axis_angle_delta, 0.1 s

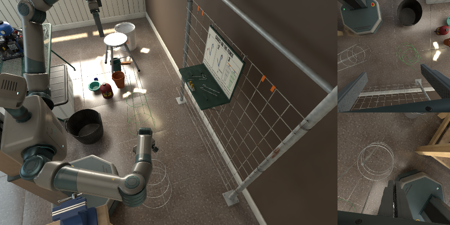R 523 -204 802, -15 -6 -99, -93 -34 16, 4. L 507 404 1357, 0 0 -100, 0 100 0, 128. Base. Camera 469 -735 1959, 24 56 -80, 93 -38 1

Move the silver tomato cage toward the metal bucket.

right position: 0.0 0.0 2.1; rotation: 0.26 -0.97 0.03 1.2; gripper: 0.0
left position: -0.1 0.0 0.0; rotation: 0.03 -0.98 -0.22 0.1
